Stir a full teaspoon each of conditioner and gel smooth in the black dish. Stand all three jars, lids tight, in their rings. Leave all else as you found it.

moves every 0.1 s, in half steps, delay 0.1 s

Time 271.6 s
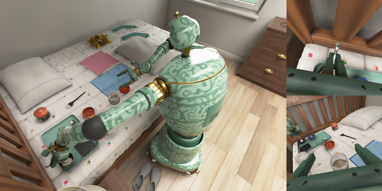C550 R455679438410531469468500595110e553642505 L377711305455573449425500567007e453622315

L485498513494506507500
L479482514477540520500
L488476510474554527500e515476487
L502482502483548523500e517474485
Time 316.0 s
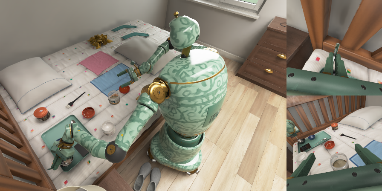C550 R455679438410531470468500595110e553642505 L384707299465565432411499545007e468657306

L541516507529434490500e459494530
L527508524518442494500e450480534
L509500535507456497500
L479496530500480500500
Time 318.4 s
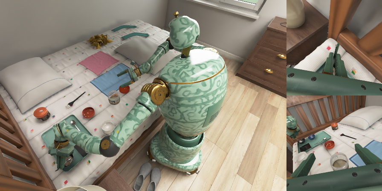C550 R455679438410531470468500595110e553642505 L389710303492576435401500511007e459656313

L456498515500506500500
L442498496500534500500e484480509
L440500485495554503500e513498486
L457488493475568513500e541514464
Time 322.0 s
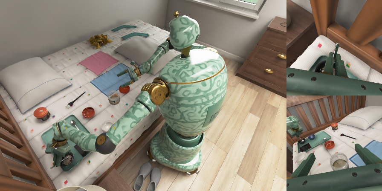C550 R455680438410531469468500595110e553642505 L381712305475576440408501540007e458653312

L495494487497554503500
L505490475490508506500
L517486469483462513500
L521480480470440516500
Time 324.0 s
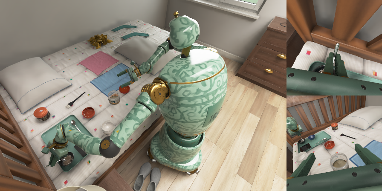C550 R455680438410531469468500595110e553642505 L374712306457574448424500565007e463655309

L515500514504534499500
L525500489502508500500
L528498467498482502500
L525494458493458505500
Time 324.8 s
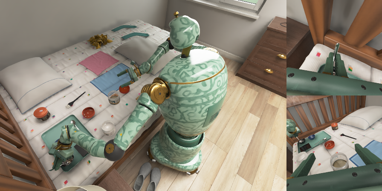C550 R455679438410531470468500595110e553642505 L382710300466564431411500545007e467659307

L487484503484468507500
L478496506504494499500
L474506509520520494500
L470514516527544489500
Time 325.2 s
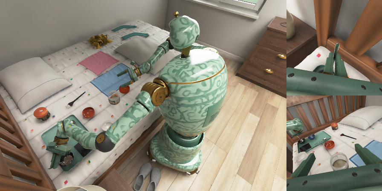C550 R455680438410531469468500595110e553642505 L379709301476559423405500530007e456657316

L468514524527560487500
L475514531521568486500
L485510532517566489500
L502504521510552494500
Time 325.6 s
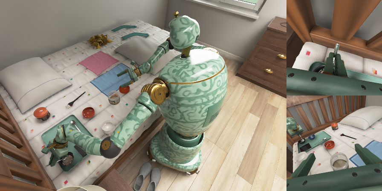C550 R455679438410531469468500595110e553642505 L373712308453575453430501571007e465657308

L520500504504534499500
L527498477500498500500
L528498457497464503500
L527490459485438513500
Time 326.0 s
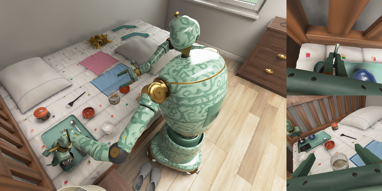C550 R455679438410531469468500595110e553642505 L377712305450575457435500576007e472659304

L528480473469426520500
L515474489467434519500
L498478500475452513500
L485492505496484501500
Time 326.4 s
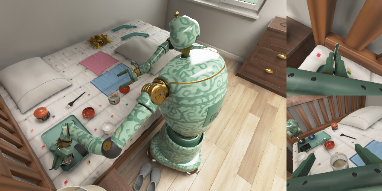C550 R455680438410531470468500595110e553642505 L381709301469560426408500538007e464659310

L475506511518518494500
L471514518527546487500
L472514525525560487500
L483512523519558488500
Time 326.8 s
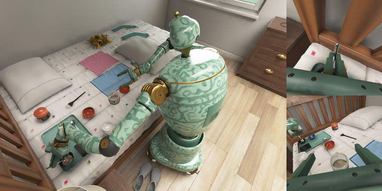C550 R455679438410531469468500595110e553642505 L376711304462569439415501553007e461657311

L495506515512546492500
L508502500
L518498483500498500500
L522494476495474505500
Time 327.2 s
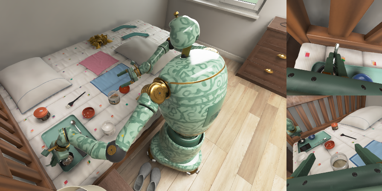C550 R455679438410531469468500595110e553642505 L376712306452575455432500573007e469658306

L520490476488460510500
L514488485485460511500
L508486493483468511500
L500490500490482506500
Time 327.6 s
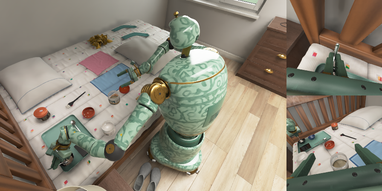C550 R455679438410531470468500595110e553642505 L379710302461568438415499553007e467659307

L493496505500498500500
L491502504507510495500
L490506506510520494500
L492506507510520494500
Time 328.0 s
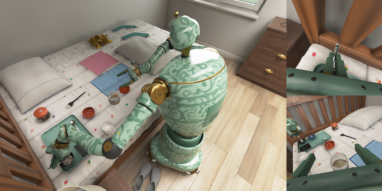C550 R455679438410531469468500595110e553642505 L378710302461568438415500553007e464658309

L492504507509518496500
L494506507510520494500
L499506506508520493500
L505502497505510497500
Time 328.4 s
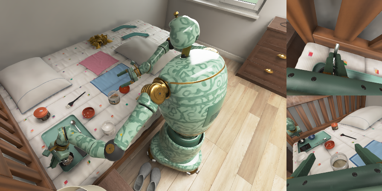C550 R455679438410531469468500595110e553642505 L376712304455575450426500567007e468659307

L513498488500494502500
L519492486488474508500
L521484486479460512500
L516482491474454515500
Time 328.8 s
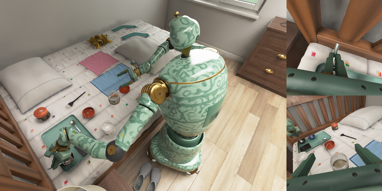C550 R455679438410531470468500595110e553642505 L379711302459571442419500558007e469659306

L509482496477458513500
L502486498484474509500
L500492500
hold
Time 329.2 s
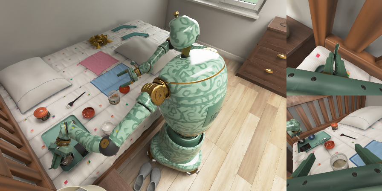C550 R455680438410531470468500595110e553642505 L381709301470559425407500537007e461659312

hold
L491502504507504497500
L480508508516512493500
L472512516521534488500
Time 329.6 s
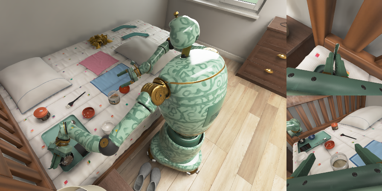C550 R455679438410531469468500595110e553642505 L379709302469562427408500539007e461658313

L472516525523556487500
L479514532519568488500
L491508531512564490500
L509502504507528495500
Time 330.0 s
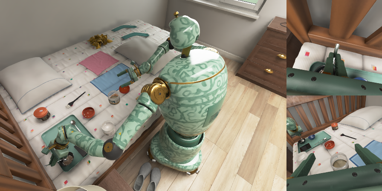C550 R455679438410531469468500595110e553642505 L374712307452574453430501572007e465658308

L522498474502486500500
L526494463494462507500
L525488469485452511500
L520484482479450514500
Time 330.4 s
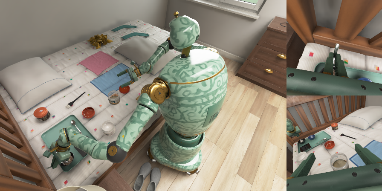C550 R455679438410531469468500595110e553642505 L378712303456573448423500564007e470659306

L512482492477454513500
L498488500486472507500
L486496507500496500500
L479506512514522493500
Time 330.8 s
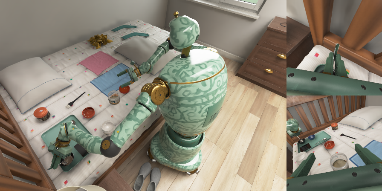C550 R455680438410531470468500595110e553642505 L379709302467564431410500543007e462658311

L478512516519540488500
L484512519519548488500
L490510516514546491500
L503504505510528494500
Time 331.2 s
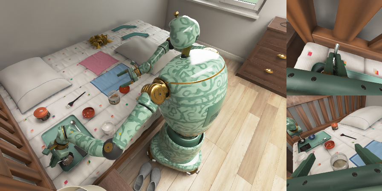C550 R455679438410531469468500595110e553642505 L375712305454574451428500569007e467658307

L514498491502504498500
L523494480494478507500
L524488476485460513500
L520484482479452514500
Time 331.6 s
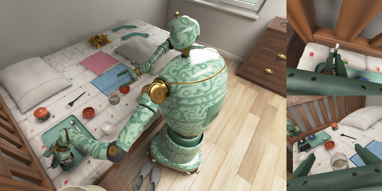C550 R455679438410531469468500595110e553642505 L378711303456573447423499564007e470660306

L512482492477454513500
L498488502486472507500
L484498507500496500500
L479506512514522493500
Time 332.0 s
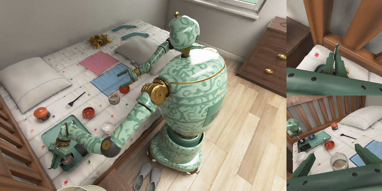C550 R455680438410531470468500595110e553642505 L379709302467563430410500543007e463659311

L478512516521540488500
L484512519519548488500
L490506518512544490500
L504488509495518503500
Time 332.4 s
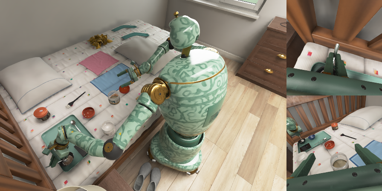C550 R455679438410531469468500595110e553642505 L375712305455573449425500566007e465658308

L517468498480492518500
L522458494472478527500
L521460498470476526500
L513474499480484516500
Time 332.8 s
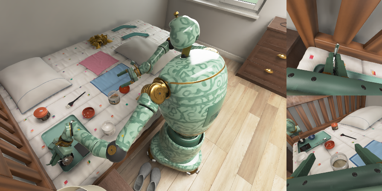C550 R455679438410531469468500595110e553642505 L378705305450560437422500562007e469660306

L504488499
hold
hold
hold
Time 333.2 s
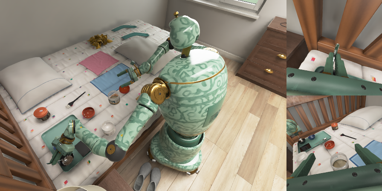C550 R455679438410531469468500595110e553642505 L379703305451553431419500558007e468661307

L500498498502500498500
L492494488519498486500
L486492479538498474500
L484492478548500467500
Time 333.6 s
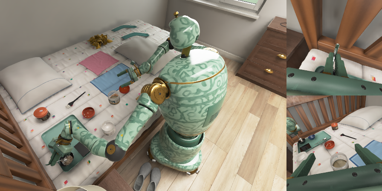C550 R455679438410531469468500595110e553642505 L378703303457567439418500558007e467659307

L486496479550500466500
L489498483548500465500
L492500488546500469500
L495498493529500480500
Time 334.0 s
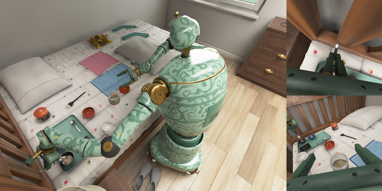C550 R455679438410531469468500595110e553642505 L375702300475590464419500558007e462656310

hold
hold
hold
L508506510479500514500
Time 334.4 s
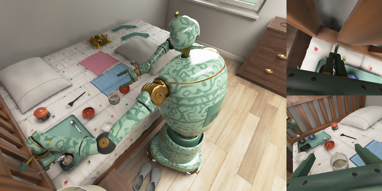C550 R455679438410531470468500595110e553642505 L375702299480594472419500558007e458652312

L514510519459500528500
L519514525452500535500
L517516524456500531500
L511524517475502521500
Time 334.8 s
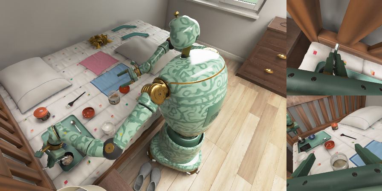C550 R455679438410531469468500595110e553642505 L378705303464577448418501558007e465657308

L504530509492500507500
L504532509505486497500e482508519
L501524515511476494500
L489506512502494498500
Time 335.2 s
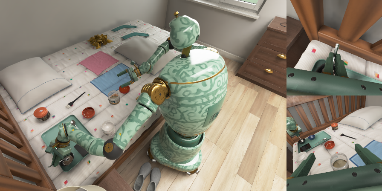C550 R455679438410531470468500595110e553642505 L378712306466574442414499550007e463660311

L477492503490522506500
L478482506477550520500
L487478514469564528500
L501480506478556524500
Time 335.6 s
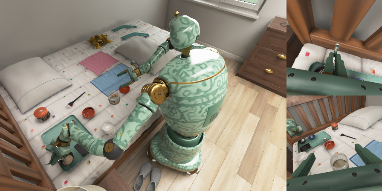C550 R455680438410531469468500595110e553642505 L375710308447564444427499569007e466659308

L510490494492538510500
L514500481503508495500
L519508478512480484500
L526514475519454479500
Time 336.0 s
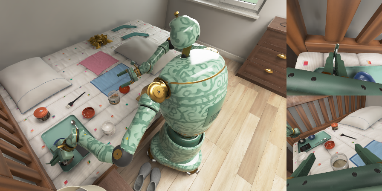C550 R455679438410531469468500595110e553642505 L376708306435559453441500581007e476659302

L536514477521436480500
L540512486518428483500
L540508494515428489500e447496536
L529504508510442494500
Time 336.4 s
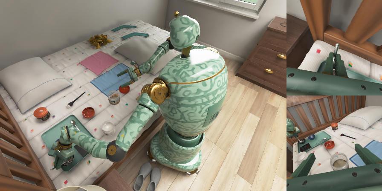C550 R455679438410531470468500595110e553642505 L384712302468573440411499547007e469660307

L510500519505462497500
L484496519500492500500
L460496514498520502500
L451494510493546503500
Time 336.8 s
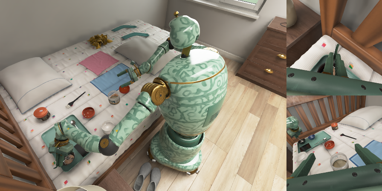C550 R455679438410531470468500595110e553642505 L382712306479575438405500532007e460657313

L451488508486564507500
L465482511475572519500
L483476515469572528500
L500480508478558524500
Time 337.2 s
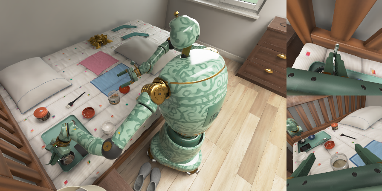C550 R455679438410531469468500595110e553642505 L375710308448564444427500568007e465657309

L510490494491536512500
L514502481503508497500
L520508474512480484500
L528512475519452479500
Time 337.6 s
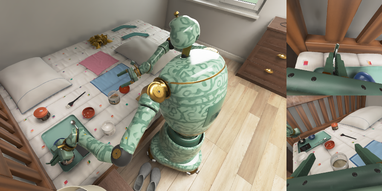C550 R455679438410531469468500595110e553642505 L376709306435559452440500580007e475658302

L536512477518434481500
L542512485517426485500
L542510495517426489500e450494534
L530504511512438492500
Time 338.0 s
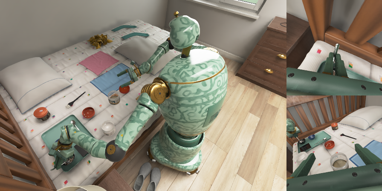C550 R455679438410531470468500595110e553642505 L385712302473574438408499539007e466659308

L512500519505458497500
L481496514500492500500
L456494507498524502500
L447488509486554507500
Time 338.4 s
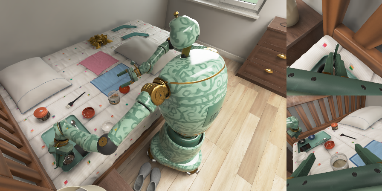C550 R455679438410531470468500595110e553642505 L382712305480575437405500530007e459655313

L452482512474574515500
L473480513471578520500
L492480507475566521500
L510490494490534508500
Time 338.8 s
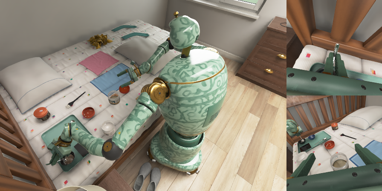C550 R455679438410531469468500595110e553642505 L375709307446561443427500569007e466656307

L518502481508500493500
L528512475517464485500
L536514477520436482500
L537512488520426484500
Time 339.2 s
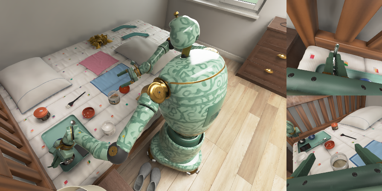C550 R455679438410531470468500595110e553642505 L380710303453567442422499563007e471658304

L533508497519432490500
L515504505511456496500
L492498510502484498500
L472494508496514499500
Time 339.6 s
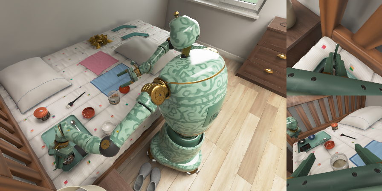C550 R455679438410531470468500595110e553642505 L384712303482575437404500528007e460657312

L464492505493538503500
L470488506486548509500
L482484508479546512500
L492488507484530509500
